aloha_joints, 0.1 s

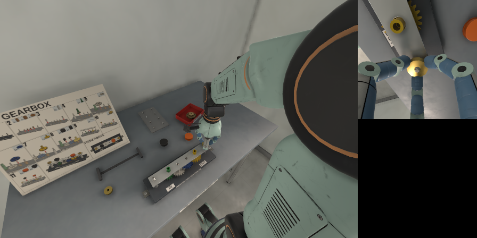R joints 29 -9 130 7 49 20, 258 -143 84, 0 0 -100, 60 -80 0, 23, tips 0 -20 147, 16 10 147, -17 10 146. Torso joints 165. Base. Camera 46 161 569, 58 -43 -69, -60 -80 0
[0.508, -0.156, 2.272, 0.121, 0.862, 0.342, 0.16, 0.000, -0.020, 0.147, 0.016, 0.010, 0.147, -0.017, 0.010, 0.146, 0.165, 0.000, 0.000, 0.000]

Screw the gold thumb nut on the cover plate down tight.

[0.510, -0.158, 2.270, 0.123, 0.866, 0.828, 0.06, 0.000, -0.006, 0.141, -0.002, -0.001, 0.137, -0.002, 0.001, 0.138, 0.165, 0.000, 0.000, 0.000]
